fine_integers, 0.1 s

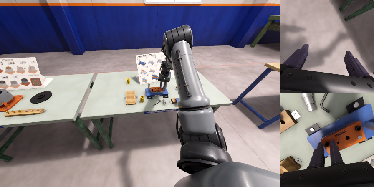R 183 -773 968, 0 0 -100, 100 10 0, 19. L 503 96 744, 23 -25 -94, -36 -92 16, 94. Base. Head -73 43. Camera 184 -79 1506, 21 -70 -68, -96 -29 0
18311,-77319,96849,-21082,-23268,26,1888,50316,9582,74437,28608,-5007,3999,9400,0,0,0,-12781,7515

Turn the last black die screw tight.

18312,-77318,95749,-21086,-23273,46,1888,50294,9586,74435,28604,-5007,3995,9400,21,7,0,-12756,7525
